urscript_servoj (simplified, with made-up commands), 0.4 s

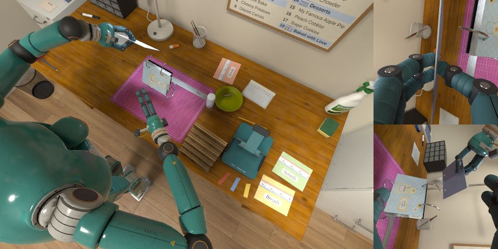R joints 27 81 -39 133 -10 5 86, 393 -118 283, 47 87 -15, 17 8 98, 120, tips 0 -69 145, 12 68 146, -12 68 147. L joints 67 47 -37 107 48 -76 58, 596 103 327, 70 -29 -65, -70 -7 -72, 0, tips 0 8 145, 12 -5 146, -12 -5 146. Torso joints 485. Base. Camera 215 -455 948, 28 20 -94, 55 -83 -1
right: servoj([0.4693, 1.4152, -0.6857, 2.3167, -0.1689, 0.0853, 1.4944])
right: rq_move(12)
right: set_thumb([0.000, -0.069, 0.145])
right: set_index([0.012, 0.068, 0.146])
right: set_middle([-0.012, 0.068, 0.147])
left: servoj([1.1632, 0.8200, -0.6477, 1.8677, 0.8363, -1.3298, 1.0178])
left: rq_move(255)
left: set_thumb([0.000, 0.008, 0.145])
left: set_index([0.012, -0.005, 0.146])
left: set_middle([-0.012, -0.005, 0.146])
set_torso([0.485])
set_base([0.000, 0.000, 0.0000])

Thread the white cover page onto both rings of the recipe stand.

right: servoj([0.4702, 1.4157, -0.6860, 2.3170, -0.1689, 0.0856, 1.4946])
left: servoj([1.5062, 0.5725, -0.6838, 1.2575, 1.1810, -1.5334, 0.7925])
left: set_thumb([0.000, -0.007, 0.137])
left: set_index([0.012, 0.006, 0.141])
left: set_middle([-0.012, 0.008, 0.140])
